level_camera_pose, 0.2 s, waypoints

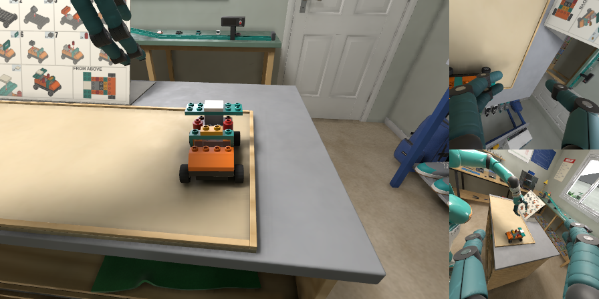R 257 -168 72, -82 23 53, 40 -43 81, 126, tips 0 -75 146, 12 74 147, -12 74 147. L -144 43 358, 13 80 58, -27 -54 80, 70, tips 0 44 144, 12 -43 145, -12 -43 146. Base. Head 5 35. Camera 240, 0 58 81, 100 0 0
R564458268418523553540457581126t500500500i500500500m500500500 L464511339513580558473446580070t500500500i500500500m500500500 B500500500 E500500

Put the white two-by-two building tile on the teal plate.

done
